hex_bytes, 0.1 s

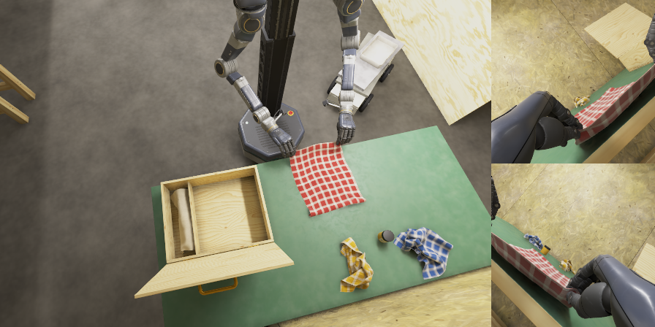R 220 1163 544, 43 69 -58, 40 -72 -56, 0, tips 15 47 122, 21 56 125, 3 55 124, -12 49 120, -28 52 109. L 457 1163 603, -11 69 -72, 9 72 68, 0, tips 14 -46 125, 22 -53 127, 4 -51 126, -12 -43 120, -28 -49 109. Base. Camera 2060, 0 92 39, 100 0 0

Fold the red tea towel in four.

7F18917AF853800811FFF8008008008008008008008008008007F28008008008007EA76B7AF7B5812804FFF800800800800800800800800800800800800800800800800800800
